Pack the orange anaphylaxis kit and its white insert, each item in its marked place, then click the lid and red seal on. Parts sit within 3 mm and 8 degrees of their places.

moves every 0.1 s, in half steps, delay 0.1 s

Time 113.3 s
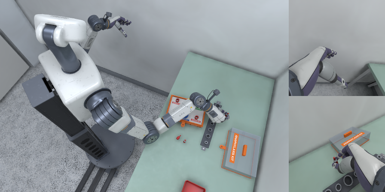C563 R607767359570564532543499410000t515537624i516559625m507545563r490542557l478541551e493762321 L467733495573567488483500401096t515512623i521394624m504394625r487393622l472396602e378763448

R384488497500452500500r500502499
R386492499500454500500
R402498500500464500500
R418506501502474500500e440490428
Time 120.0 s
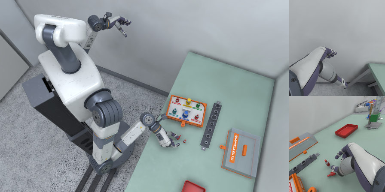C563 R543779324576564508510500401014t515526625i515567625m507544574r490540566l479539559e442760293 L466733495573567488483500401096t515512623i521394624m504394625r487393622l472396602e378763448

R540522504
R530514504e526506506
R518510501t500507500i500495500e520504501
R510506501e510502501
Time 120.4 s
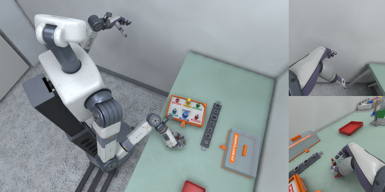C563 R550783325576564508510500401014t515526625i515567625m507544574r490540566l479539559e447762295 L467733495573567488483500401096t515512623i521394624m504394625r487393622l472396602e378763448

Rt500507500i500495500e504500502
Rt499506499i500494500
Rt499506499i500495500
Rt500505500i501494500
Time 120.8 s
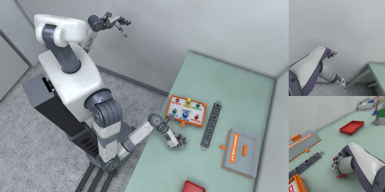C563 R551784325576564508510500401003t515535625i515561626m507544574r490540566l479539559e448762295 L467733495573567488483500401096t515512623i521394624m504394625r487393622l472396602e378763448

Rt501505498i501495498r500500499
Rt502510496i502489496m500500497r500500497l500501498
Rt502515494i502486494l501500497
Rm500500497r500500497l501501497
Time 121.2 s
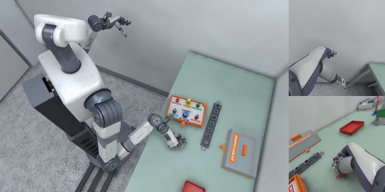C563 R551784325576564508510500401001t515536624i516559626m507544574r490540565l478539559e448762295 L467733495573567488483500401096t515512623i521394624m504394625r487393622l472396602e378763448

Ri502486495m500500497r500500497l501501498
Rm500500497r500500497l501500498
R500486500t501510497i502491497m500500497r500500497l500500498
R500460500t501506498i501494498m500500497r500500497l500500498
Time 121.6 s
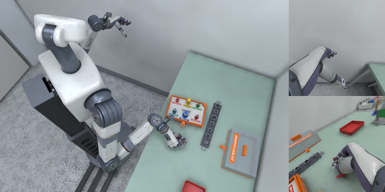C563 R551784325576564508510500401000t515537624i516559625m507544569r490540561l479540555e448762295 L467733495573567488483500401096t515512623i521394624m504394625r487393622l472396602e378763448

R502428500502496500500m500500497l500500498e514500493
R502400500502492500500m500500497r500501498l500501498e525496483
R500398506500488500500e531496486
R499418518500488500500e532502498
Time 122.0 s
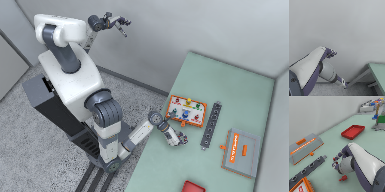C563 R551767325576564511514501401001t515536624i516559625m507544565r490541558l479541552e452762293 L467733495573567488483500401096t515512623i521394624m504394625r487393622l472396602e378763448

R497446544500486500500t501508498i501492498r499501499e533508514
R495466576500484500500t501507498i501494498e534514532
R492480602500480500500r500501500e533518546
R491486614500476500500e533520554
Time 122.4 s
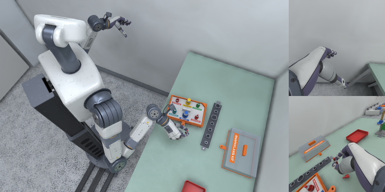C563 R550758333574565518523500403001t515536624i516559625m507544565r490542557l478541552e457763296 L467733495573567488483500401096t515512623i521394624m504394625r487393622l472396602e378763448

R491492618500474500500i501493498e531518556
R491496618502474498500e527514556
R489504620502474500500e523512557
R489508618500476500500e520510559
